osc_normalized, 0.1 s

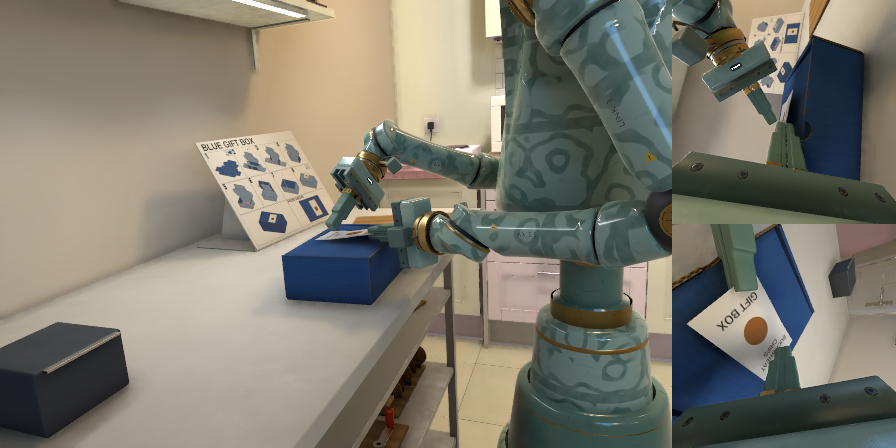R 440 81 966, 27 71 -65, 22 61 76, 0. L 346 100 954, 90 -42 -13, -12 5 -99, 0. Base. Camera -21 945 1173, 46 -86 -21, -89 -45 -8

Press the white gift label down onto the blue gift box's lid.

[0.000, 0.000, -0.041, 0.000, 0.000, 0.000, 0.99, 0.000, 0.000, 0.000, 0.000, 0.000, 0.000, 1.00, 0.000, 0.000, 0.000]
